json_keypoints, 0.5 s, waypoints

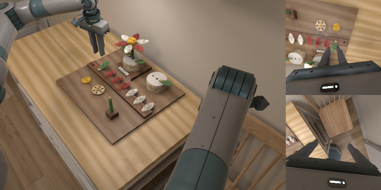R 680 29 278, 0 0 -100, 0 -100 0, 128. L 369 660 152, 2 3 -100, -80 60 0, 27. Base. Camera 495 -268 862, 6 67 -74, 100 -8 0
{"right": {"points": [680.7, 29.7, 397.8, 680.4, 103.5, 277.6, 680.4, -44.5, 277.9]}, "left": {"points": [366.8, 656.7, 271.6, 350.5, 673.9, 151.6, 388.0, 645.8, 151.7]}, "base": [0.0, 0.0, 0.000]}

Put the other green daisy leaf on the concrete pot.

{"right": {"points": [680.9, 29.6, 397.5, 680.7, 103.5, 277.5, 680.7, -44.5, 277.6]}, "left": {"points": [352.7, 666.6, 187.9, 338.9, 685.4, 67.9, 366.4, 647.4, 67.9]}, "base": [-0.1, 0.0, 0.000]}
